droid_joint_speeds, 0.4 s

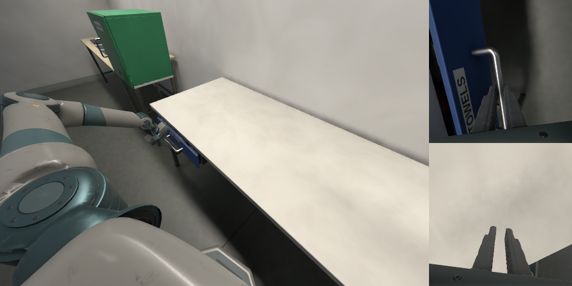R joints 128 63 -124 111 -74 85 -83, 527 -402 1002, 0 0 -100, -82 -58 0, 18. L joints 85 85 -121 95 89 -33 -97, 504 616 699, 35 -10 -93, -89 25 -37, 14. Torso joints 644. Base. Head 32 46. Camera 122 44 1370, 59 37 -72, 53 -85 0

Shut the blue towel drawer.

[0.00, 0.00, 0.00, 0.00, 0.00, 0.00, 0.00, 0.86, -0.02, -0.09, 0.03, -0.07, 0.03, -0.01, 0.02, 0.93, 0.000, 0.000, 0.000, 0.000, 0.00, 0.00]
